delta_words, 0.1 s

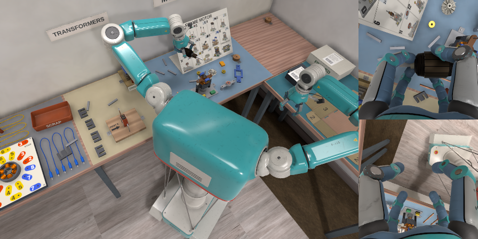R 515 892 643, -1 100 1, -97 0 -23, 59, tips 0 -37 123, 36 0 123, 0 36 123, -36 0 123. L 35 897 1020, 20 94 27, 96 -24 11, 35, tips 0 34 122, 14 0 122, 0 -14 122, -33 0 122. Base. Camera 1128, 1 84 54, 100 -1 0

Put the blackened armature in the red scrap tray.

R near 2 tipaway 0 open 1i500500500m500500500r500500500 L up 2 near 2 tipaway 0 close 15t500485495i473492481m502520488r526491490 B452496531
